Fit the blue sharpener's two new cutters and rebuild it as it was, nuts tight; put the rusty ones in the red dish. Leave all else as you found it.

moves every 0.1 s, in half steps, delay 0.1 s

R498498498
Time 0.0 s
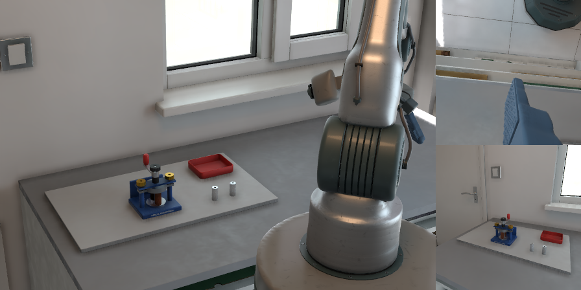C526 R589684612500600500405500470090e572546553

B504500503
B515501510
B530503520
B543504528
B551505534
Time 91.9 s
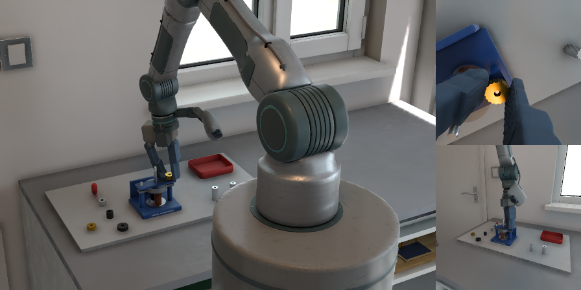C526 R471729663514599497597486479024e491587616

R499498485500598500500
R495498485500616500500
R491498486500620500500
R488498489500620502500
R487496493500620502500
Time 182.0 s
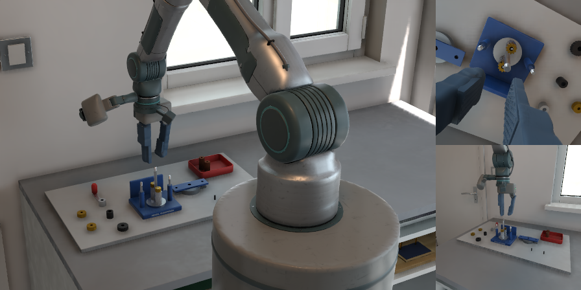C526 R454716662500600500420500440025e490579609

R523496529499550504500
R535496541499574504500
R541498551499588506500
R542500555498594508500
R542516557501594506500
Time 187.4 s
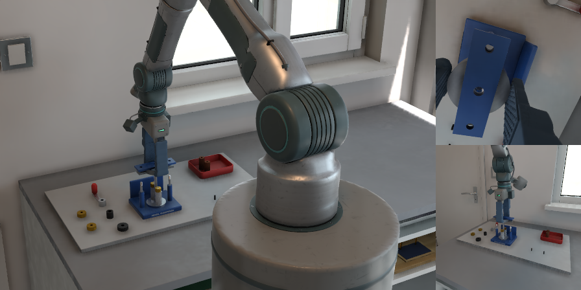C526 R455721666495599510454489588057e490579610

hold
hold
hold
hold
R502510500
R502524500
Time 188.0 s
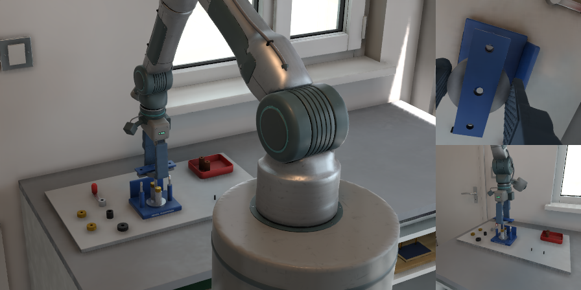C526 R455722666495599510454489588057e490580611

R500526498
R502518498
hold
R502498498
hold
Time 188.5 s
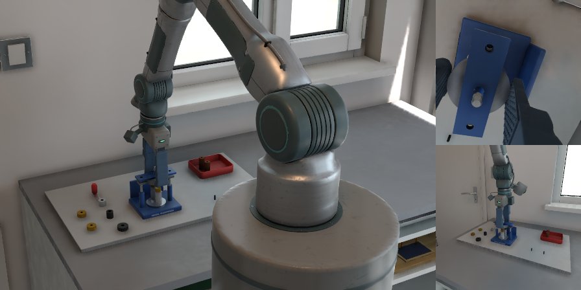C526 R455728666495599510454489588057e489584613

hold
R502516498
R502534498
R502532498
R502514498
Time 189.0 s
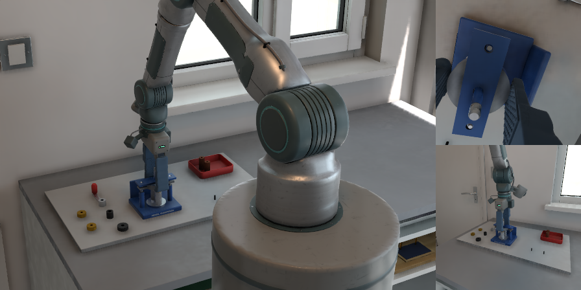C526 R455733666495599510454489588057e488587614

R502502498
hold
hold
R502498498500500500510
R502498498500500500509
hold
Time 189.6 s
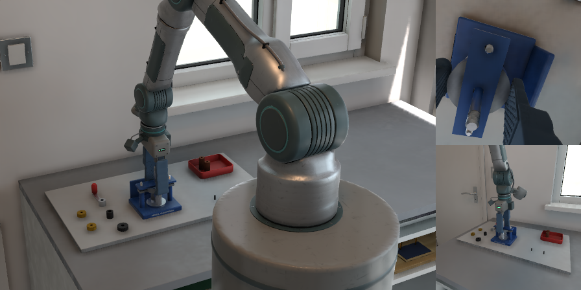C526 R455734666495599510454489588057e488589615

hold
R500486500
R500466500
R500436502
R500408498
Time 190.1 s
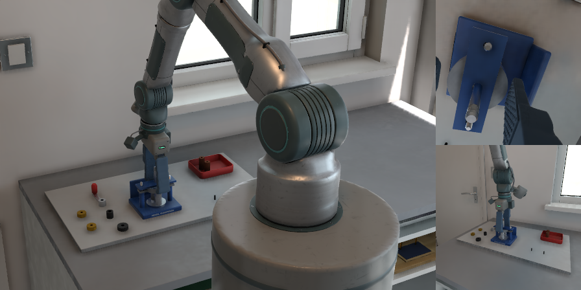C526 R455731666495599510454489588066e488587614

R500406498
R502430498
R500462498500496500500
R494484497500492500500
R478494488500474500500
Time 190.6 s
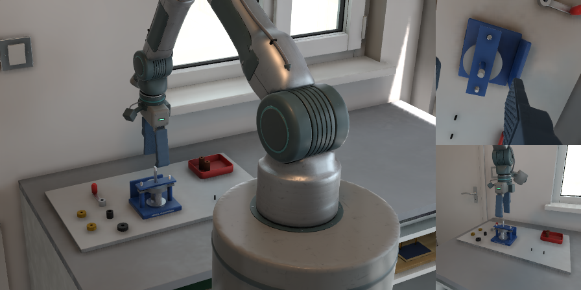C526 R455713666494599510453488587066e492574608

R456498475500444500500
R436498465502420500466
R424498461502406502500
R421498458500402502500
R421498458500400502500
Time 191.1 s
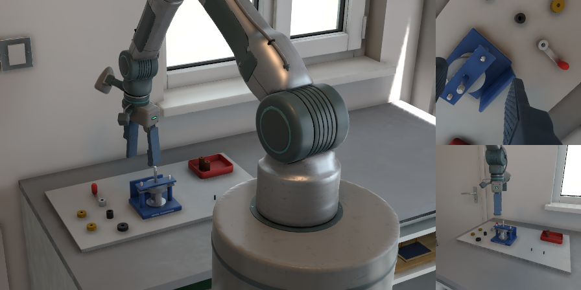C526 R442712660490599507414488550050e487575605

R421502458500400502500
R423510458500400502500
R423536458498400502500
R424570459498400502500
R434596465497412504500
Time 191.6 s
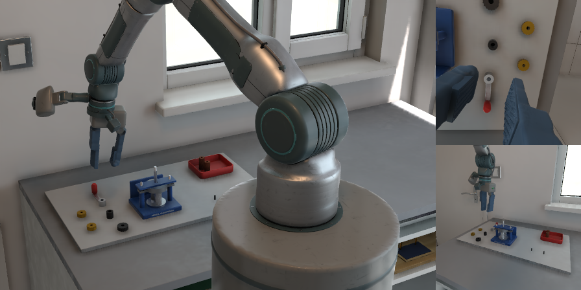C526 R421716649489599495408488462032e475584602

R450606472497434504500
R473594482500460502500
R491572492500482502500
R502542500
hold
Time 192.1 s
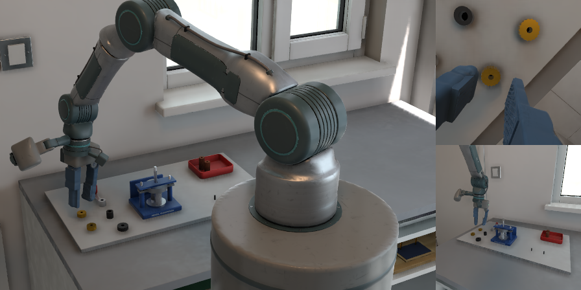C526 R409741643493599488440486421032e464608604

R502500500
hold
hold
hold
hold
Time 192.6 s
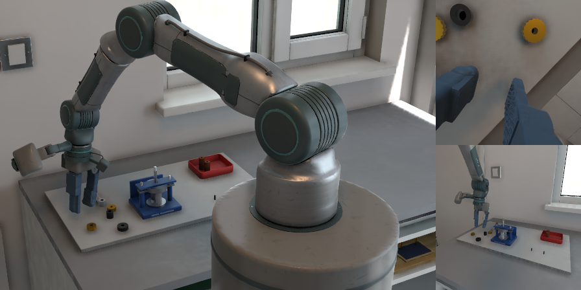C526 R409743643492599488440486421032e464610605

R519492508500516500500
R535488519500536500500
R557488533500558500500
R570494540500570500500
R562500537502564500500
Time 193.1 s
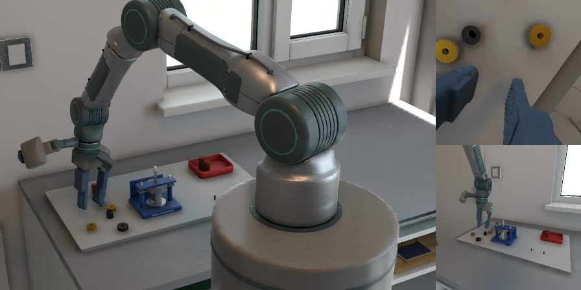C526 R415742647490599490423486438032e468606607

R544506525502546500500
R522504512502524500500
R509500504
hold
hold
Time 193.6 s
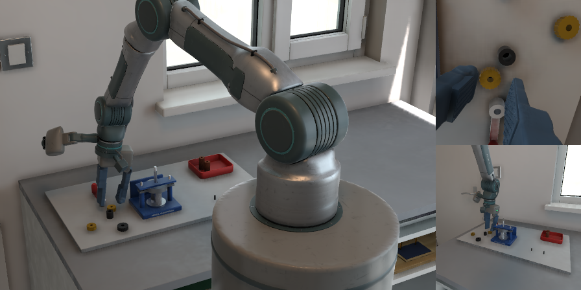C526 R425743653486599495406486469032e473603611

R506496499500510500500
R508496500500520500500
R508498500500516500500
R504498499
hold
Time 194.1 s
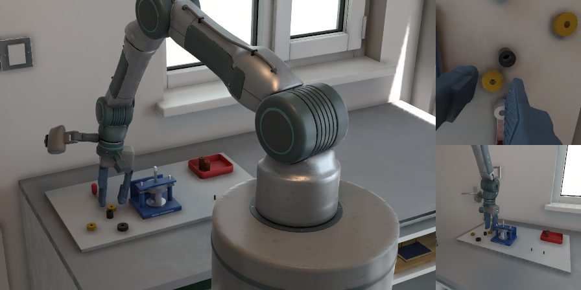C526 R426743653486599497404486478032e474602611

hold
R502518498
R502536500
R504532501
R506512501
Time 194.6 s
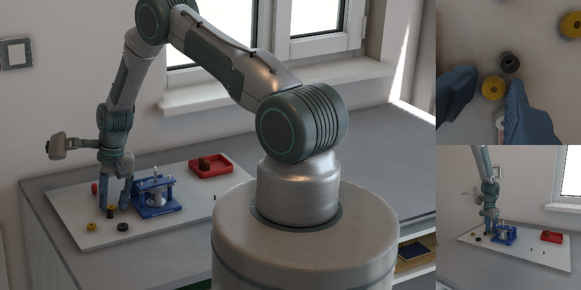C526 R426748653487599496403486478032e473606612

hold
hold
hold
hold
R502498498500500500481
hold
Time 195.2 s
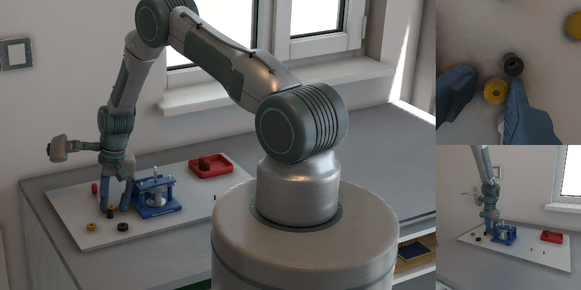C526 R427749654486599497403486478032e473607612

hold
hold
hold
hold
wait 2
R502476498
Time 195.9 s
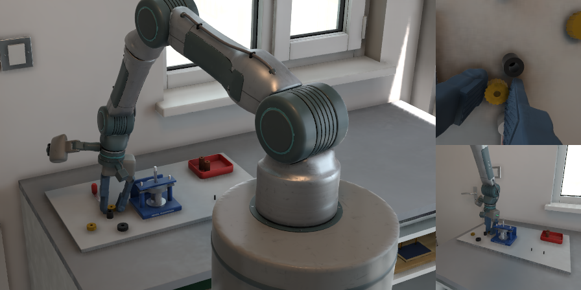C526 R427749653487599497403486478022e473608612

R504450499
R506418499500496500500
R512398500500484500500
R528386503498452500500
R547392507498420500500
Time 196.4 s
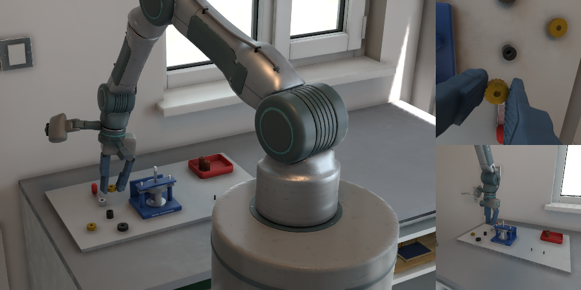C526 R428731654486599496406486469022e476595609

R561418510498400500500
R567446511498390498500
R569474511498384498500
R567490513498384498500
R569498513498384498500
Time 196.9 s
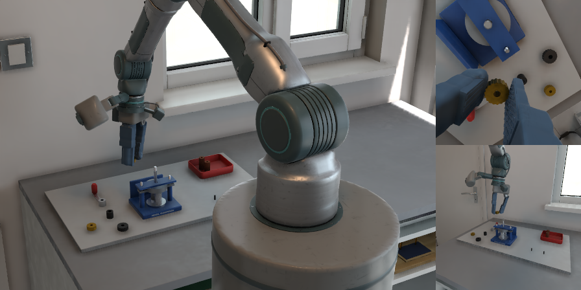C526 R444716657495599487472486405022e485583609

R569498513500386498500
R569498513500386498500
R567498513503384496500
R566500515503384496500
R562498514500390498500
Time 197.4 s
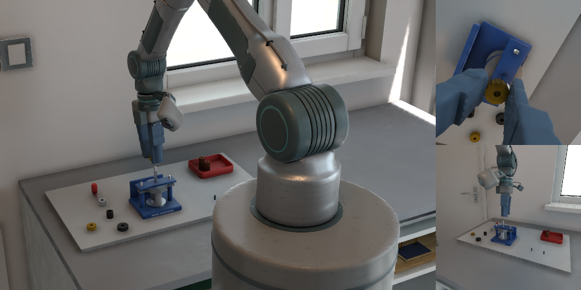C526 R461716661509599490569486429022e490582611

R551498512500412498500
R537498507500438498500
R518498501500468498500
hold
hold
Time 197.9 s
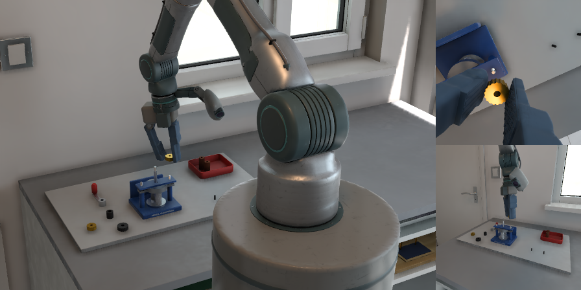C526 R471716663514599497597486480022e494578611

R500498498502500500500
hold
R502496498
hold
hold
R500518498
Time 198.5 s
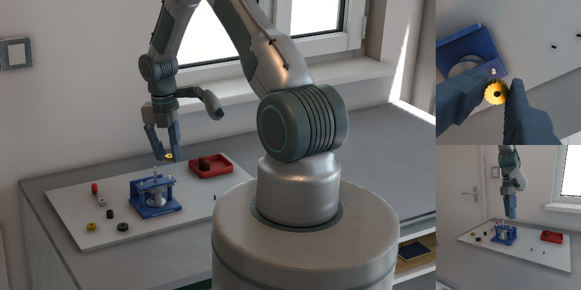C526 R471716663514599498597486480022e493578611

R500538498
R502548498
R500544500
R502530498
R500516498
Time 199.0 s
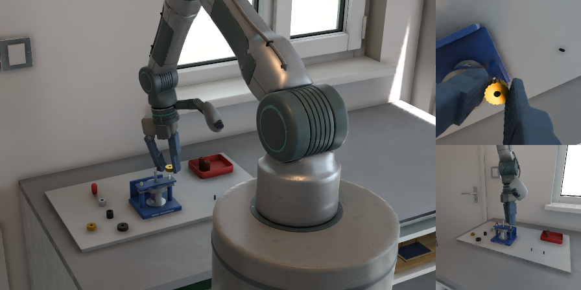C526 R471725664514599497597485480022e492585614

R500508498
R500508498
R502504498
hold
hold
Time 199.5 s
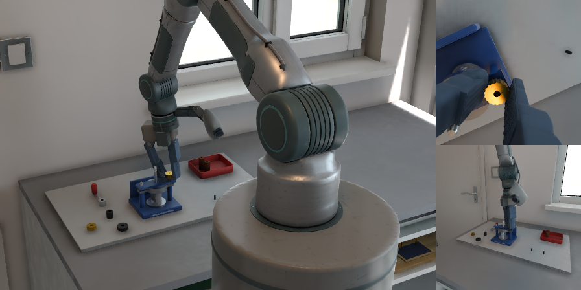C526 R471729664514599498597486480022e491587615

R502496492500548500500
R498496487500598500500
R494496487500620502500
R492496488500622502500
R491496492500622502500
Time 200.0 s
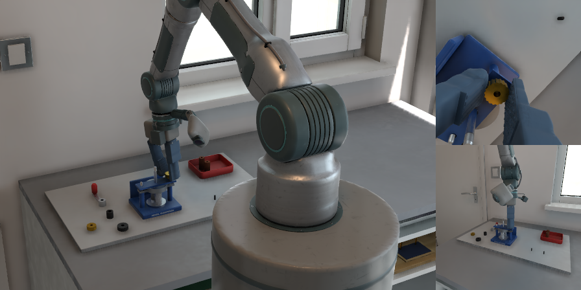C526 R470729662511599491571486431022e492588617

R491494494500622502500
R490496498500622500500
R490496500500622500500
R491496502502620502500
R491496506502620502500
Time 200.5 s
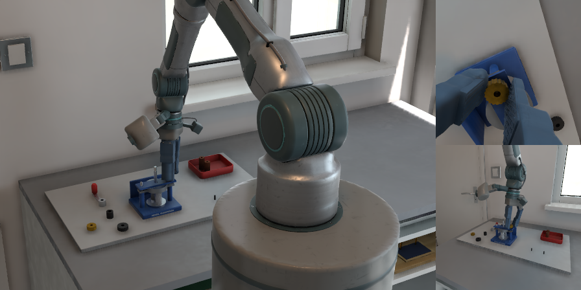C526 R467729661497599486469486406022e496588618

R495496507500622500500
R496494509500622500500
R498494510502622500500
R502494511502620500500
R504494511502614500500
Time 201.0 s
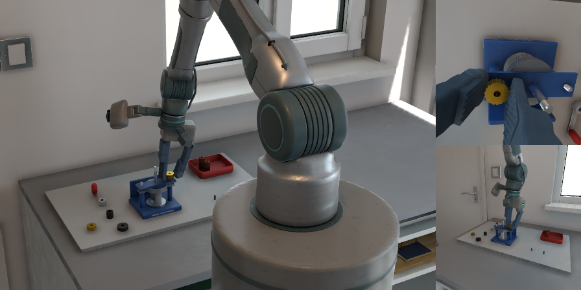C526 R464729664486599497402486485022e497584617

R506494509500608500500
R509494508500602500500
R509494506502598500500
R511494504502594500500
R512494502500592500500
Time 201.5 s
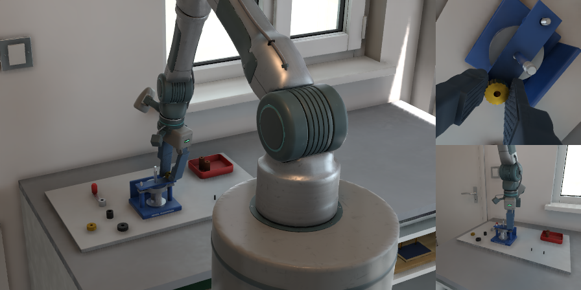C526 R465729666490599510433486573022e496582615

R512494502500592500500
R512494500500594500500
R513496498500598500500
R513496496500590500510
R509494498500556500500
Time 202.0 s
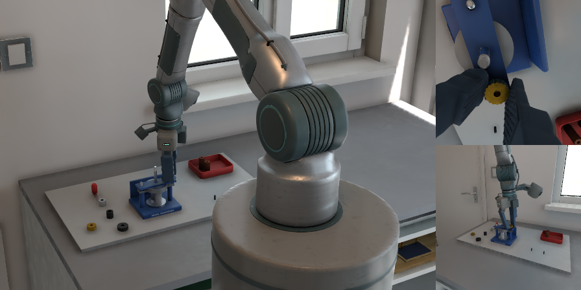C526 R468729667501599514513486598022e493583614

R504494499500510500500
R496496501500458500500
R491498502500420500500
R489498502500404500500
R490498498502404500500
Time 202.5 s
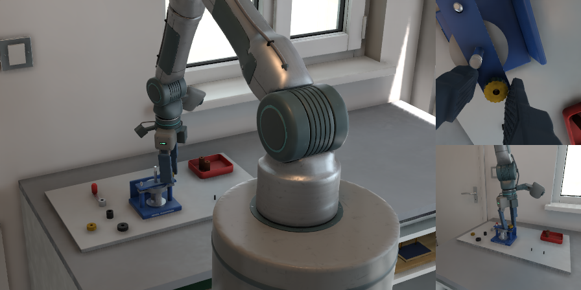C526 R468728668501599514507486599032e493583614

R491498496502406500500
R491498492500408500500
R492498490500408500500
R492498488500404500500
R494496487500400500500
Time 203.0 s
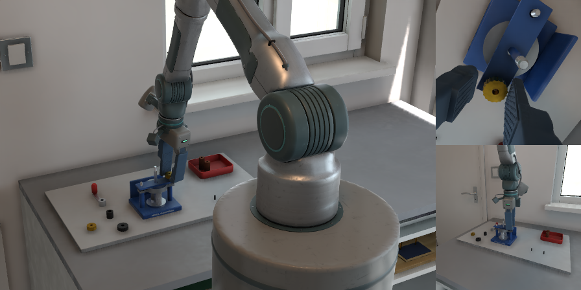C526 R465728667490599510430486570032e495583615

R494496487500394502500
R499498484498388502500
R501498482498382500500
R505498483500380500500
R507496485500378500500
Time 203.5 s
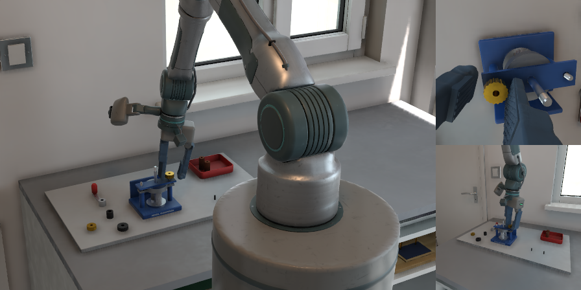C526 R464728663487599497403486480032e497584617

R511498486498380500500
R512498488498380500500
R516498491498380500500
R517496495500380500500
R516498501500382500500
